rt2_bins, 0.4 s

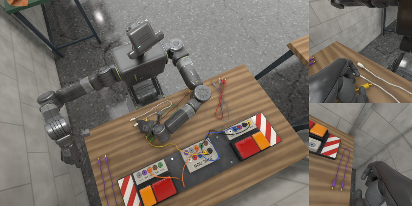R 422 -470 1041, 0 0 -100, 92 -38 0, 15, tips 17 26 107, 17 68 108, 6 43 74, -10 40 66, -22 39 59. L 361 -116 883, -35 19 -92, 47 88 1, 15, tips 17 -26 107, 17 -68 107, 6 -43 74, -10 -40 66, -21 -39 59. Base. Camera 554 -107 1781, -30 9 -95, 40 91 -4

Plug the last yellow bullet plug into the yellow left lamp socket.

0 128 128 128 128 128 128 216 128 128 128 128 128 128 128 128 128 128 128 128 128 128 128 128 123 103 128 128 128 215 128 128 128 128 128 128 128 128 128 128 128 128 128 128 128 128 128 128
